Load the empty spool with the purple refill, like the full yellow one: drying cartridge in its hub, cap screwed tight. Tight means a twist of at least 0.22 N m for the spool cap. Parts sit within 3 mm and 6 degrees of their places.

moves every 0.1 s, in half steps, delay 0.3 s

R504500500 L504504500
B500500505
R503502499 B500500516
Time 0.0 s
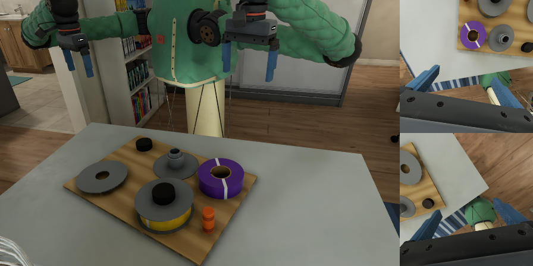C531 R397571470500600500422500563110e322553556 L530555409500600500422500563110e625560473

B500500531
B500500547
L507502499 B500500558
B500500567
B500501572
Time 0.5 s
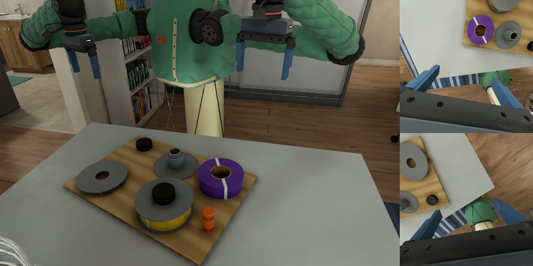C531 R410571463500600500417500556110e328554542 L547555413500600500417500556110e636561485

B499502573
B499503569
B499503557
B500501546
B501499534
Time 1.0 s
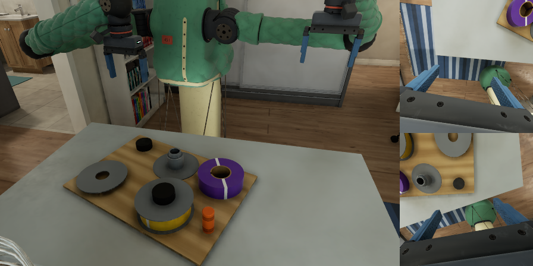C531 R452570450499600500406499534110e349555506 L598556436499600500406499534110e663556526

B501498517
hold
hold
hold
hold
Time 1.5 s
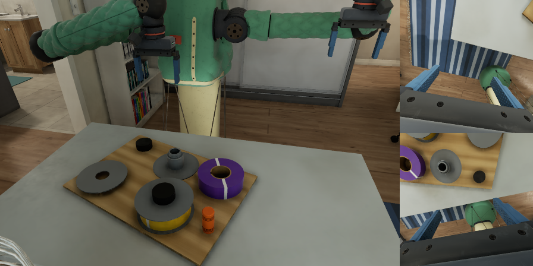C531 R467571445500600500403500524110e358557494 L613555446500600500403500524110e671549541

hold
hold
R497506494e504478498 L493512496497500501500 B500500500
R500510491500502500500e504468498 L496524495493502501500
R508514486500504500500e504464498 L498544495487504502500
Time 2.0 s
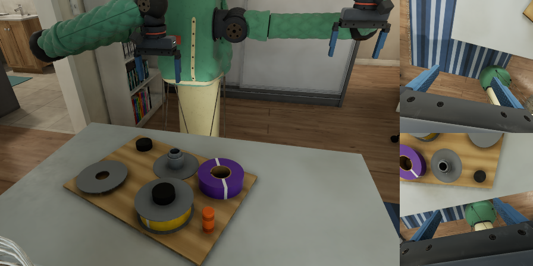C531 R468570446500600500403500524110e358556494 L614555447500600500403500524110e671550542

R511518481503506499500e513466493 L497560494483504506500
R511524472503508499500e513462493 L496584491474506509500
R513530464504508498500e518452492 L495598488469508510500
R518530460504510498500e520434493 L493608489466508511500
R520538456504512498500e526450490 L488620489464510512500
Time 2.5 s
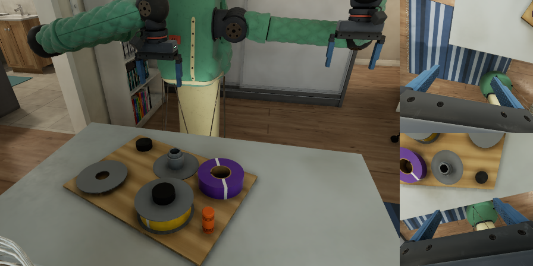C531 R470574442500600501404499528110e360551493 L614568446496599487404500527110e672569547

R524536449504514498500 L481610485466510511500
R526542441506516497492 L470604481471512511492
R530544434506518497500 L452586475480512507500
R531542428506520497500 L435570468488514505500
R535540426505522496500 L416546462497516501500
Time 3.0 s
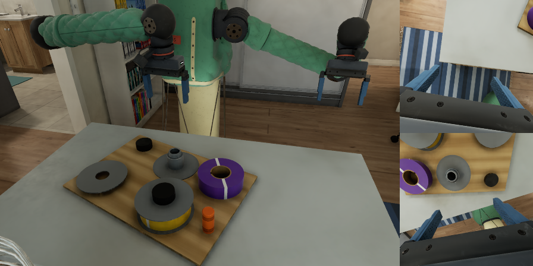C531 R477583430502600506408500539110e368545489 L610596443484590459407500536110e664608561

R539542423505522496500 L402532458503516499500
R532536435505518496500 L412516461506514497500
R522526453502512497500 L428508469509512496500
R517520461502510497500 L435504473508510498500
R515520465502510497500 L436502475506508497500
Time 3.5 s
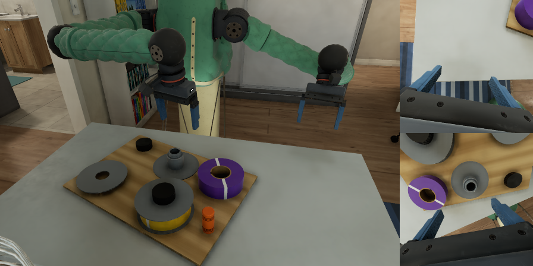C531 R486593412507599511417499555102e385551482 L590609434478589459412500547102e664603552

R515520469501510498500 L443502475506508497500e505448464
R510518474501508498500 L455502477505506498500e504450472
R509514480 L462504481505506498500e505456482
R506512481501504498500 L465504485505504498500e500478484
R506512481501506498500 L467504486504504498500e493500484
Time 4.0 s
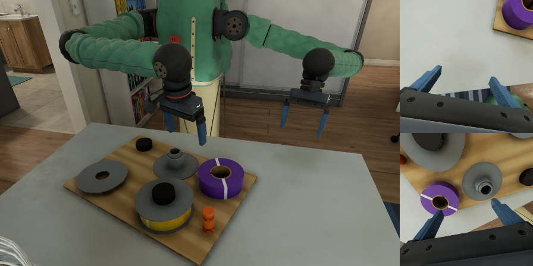C531 R491597403510599513422500562102e394554480 L577609428479592466416500554102e665587537

R507516479501506498500 L469508485504504498500e490510485
R509514480501504498500 L469506482504506498500e486510480
R509518475501506498500 L457506478506506497500
R512524470501508498500 L438506472507508495500
R514528467501510498500 L426510468508510493500
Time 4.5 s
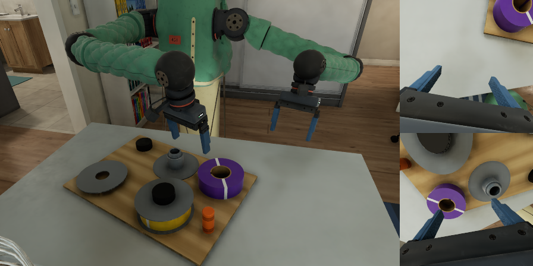C531 R494600399511598513425500566102e399556479 L568610424479593471419500558102e658594527

R515530465504510498500 L416510462509512492500
R516532463502510497500 L402508458510516490500
R517534466502508497500 L392508455510516490500
R515532469501508498500 L397508455510516490500
R512530475501506498500 L410508460509514489500e428500432
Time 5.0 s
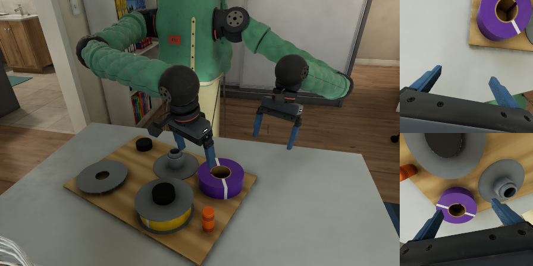C531 R498607391515598515430500572102e409559478 L548612415482597481425500566102e638607505

R509524480501506498500 L425506467507512492500e458468444
R502518488 L445506476506508494500e488452464
R503512495 L463504484e499458477
R500508496 L478502490501502498500e507476492
Le512488502
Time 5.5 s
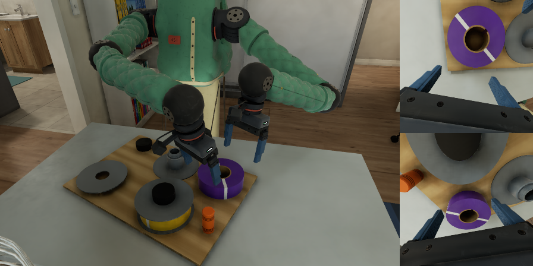C531 R501613385517597515434499575102e418562477 L527613406489599490433500575102e620606485

hold
L497502498
hold
hold
hold
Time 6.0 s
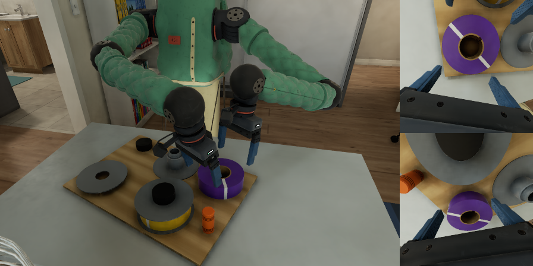C531 R501614385517597515434500575102e418563477 L524613405489599491434500575102e618603483

R498506496 L498506496
hold
R498506496
R498504496
hold
hold
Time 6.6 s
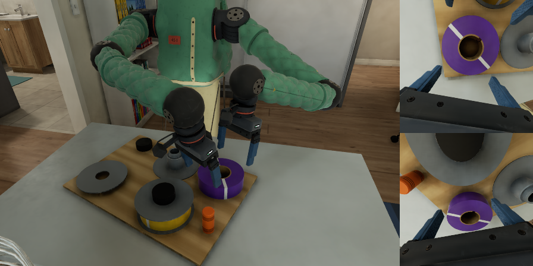C531 R501614385517597515434500575102e418563477 L524613404489599491434500575102e618603483

R501506498 L500506500
R505508498 L503512502
R505516498 L504520500
R501526498 L501528498
R499538497 L498538499
R498546496 L497544498
R499544497 L498542496
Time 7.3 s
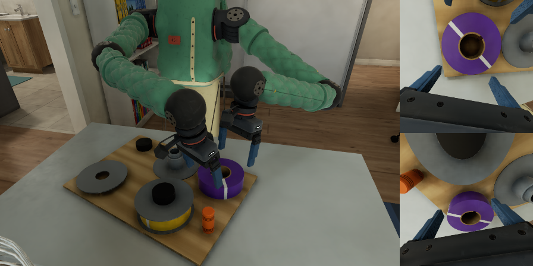C531 R502616385517597515434500575102e419564477 L525616405489599491434500575102e619604484

R497536498 L498536499
R497526498 L498526499
R498518496 L498516499
R499510497 L497510498
hold
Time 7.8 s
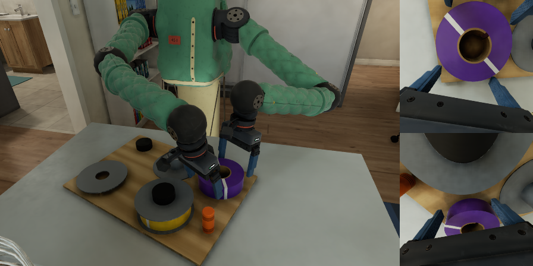C531 R502625385517597515434500575102e420569478 L525625405489599491434500575102e620607486

hold
R498504496500500500469 L499502497500500500469
hold
hold
hold
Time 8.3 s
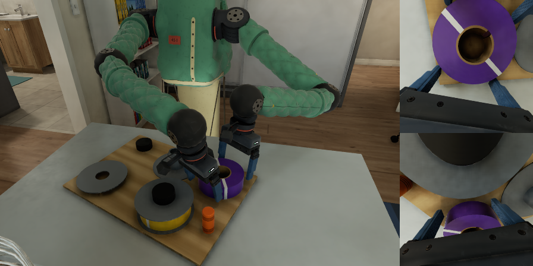C531 R502627385517597515434500575102e420569478 L525626405489599491434500575102e620608486

hold
hold
hold
hold
R505504503501498498500
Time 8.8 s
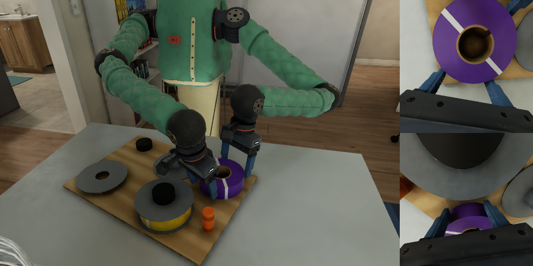C531 R501627384516598514435500576071e420569478 L525626405490599491434500575075e620608487

hold
hold
R501494507501504498500 L493494496499506502500
R492482514501510498500 L491480495499514502500
R483462522502520497500 L484460496499524502500
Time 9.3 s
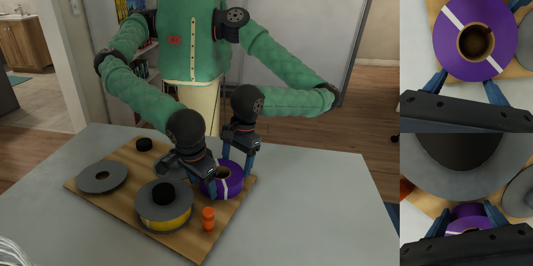C531 R501627384516598514435500576072e420569478 L525626405490599492434500575075e620608486

R474444529502530497500 L481444494497532501500
R471434534501536498500 L478436494497538501500
R476438535501534498500 L478438494499536502500e507454483
R484456528502526497500 L482454495501528503500e514448487
R492472518502516497500 L487470495501520503500e516460495
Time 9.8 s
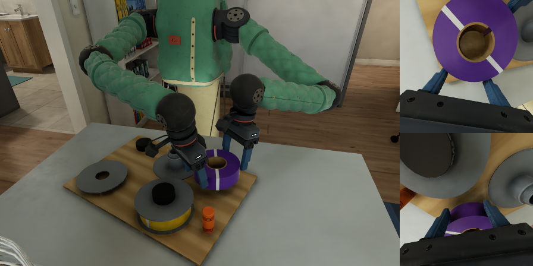C531 R495616390519598509454501589072e403564479 L523615405489599494453500588075e618603482

R500488509504508498500 Le515478502
L491498495499504502500
hold
hold
R502502505501502498500 L489500499498506503500
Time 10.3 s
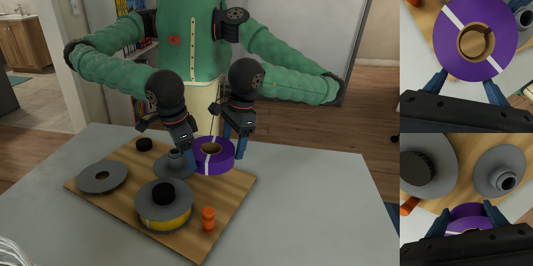C531 R492609394520598507468500595072e395561480 L522608404488599496466500594074e619595479

R499502511501506498500 L488502498498510503500
R493502517501516498500 L483502497499518502500
R486502524501524498500 L478502494499528502500
R479502534500534496500 L470502492499538502500
R474502543500544496500 L464502494501548503500
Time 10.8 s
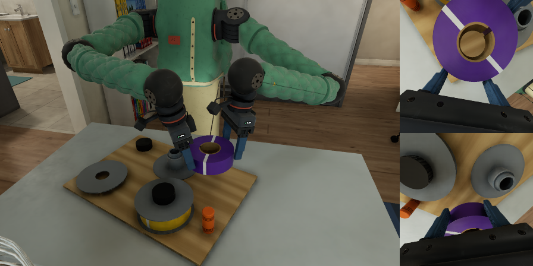C531 R490609395520598505474500597072e391561481 L521608404487599496472500596074e618595479

R470502552502554497500 L456502493501558503500e482486483
R470500557501562498500 L448502491501564503500e483464477
R473500560499568497500 L439502491501570503500e476464473
R473500563499572497500 L432502494501576503500e464476470
R476502562499574497500 L423504498501578503500e459470467
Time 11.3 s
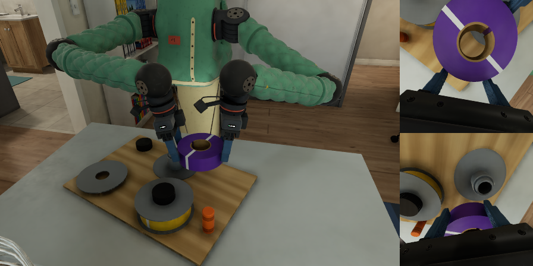C531 R482609407521598496517500599072e373561487 L513608402487599502515500599074e612592474

R480500555499574497500 L422504500502576504500e459462467
R487500548498566496500 L426502504502568504500e458472472
R490502538498560496500 L430504506503562502500e462468474
R492504530499552497500 L435508509503554502500e470458476
R494506519499542497500 L446508511503544502500
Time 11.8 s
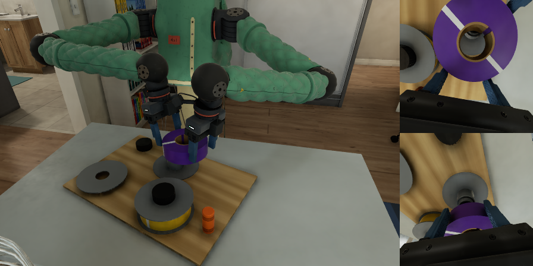C531 R475609423514598484573501569072e359557493 L497608400491599509572500570074e600585464

R498508512497530498500 L459510511503532502500
R497508505497522498500 L467512509503524502500
R498508499498514499500 L477510508504516500500
R500506496 L484508507
R499504493 L492506507
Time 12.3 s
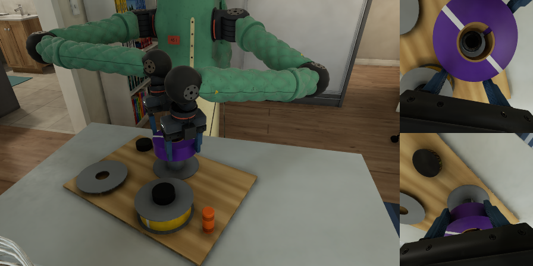C531 R474610430508598480592500539072e356557495 L486609401495599511591500540074e591580459

R499502493
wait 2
R499506493497502498500 L492508507502504501500
R501510494 L492512507
R503514495496504500500 L493520508503506502500
R503518495 L493524508
